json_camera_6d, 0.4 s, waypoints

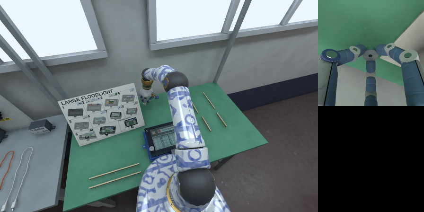R -99 -29 993, -13 63 77, -91 23 -35, 21, tips 0 -19 146, 15 9 146, -17 9 146. Base. Camera 1605, 0 -64 -77
{"arm": {"position": [-0.099, -0.029, 0.993], "rotation": [0.397, 0.743, -0.539, -0.908, 0.233, -0.349], "gripper": 0.021, "thumb": [0.000, -0.019, 0.146], "index": [0.015, 0.009, 0.146], "middle": [-0.017, 0.009, 0.146]}, "base": [0.000, 0.000, 0.000]}

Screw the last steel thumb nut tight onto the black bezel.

{"arm": {"position": [-0.040, 0.003, 0.907], "rotation": [0.669, 0.603, -0.435, -0.735, 0.445, -0.512], "gripper": 0.006, "thumb": [0.000, -0.011, 0.142], "index": [0.005, 0.003, 0.141], "middle": [-0.007, 0.003, 0.141]}, "base": [0.000, 0.000, 0.000]}
